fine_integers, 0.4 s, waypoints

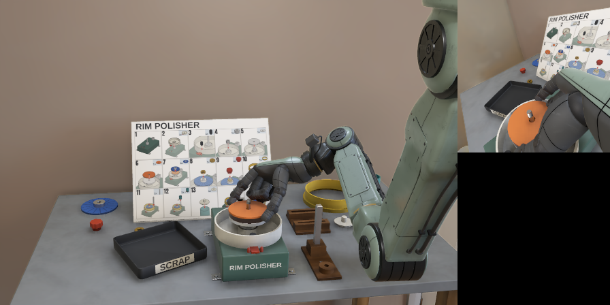R 602 -39 130, -15 72 -67, 98 19 -1, 63, tips 19 3 149, 20 116 151, 8 54 76, -13 52 68. Base. Camera -268 572 643, 80 -50 -34, -53 -85 1
60199,-3909,12952,-15407,-18554,-6673,6251,1884,340,14877,1970,11556,15057,838,5447,7566,-1342,5170,6768,0,0,0

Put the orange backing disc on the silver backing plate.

65280,787,16769,-17524,-19216,-5649,8523,1959,-1680,14651,1964,12462,14874,838,5410,8423,-1339,4819,7708,0,0,1
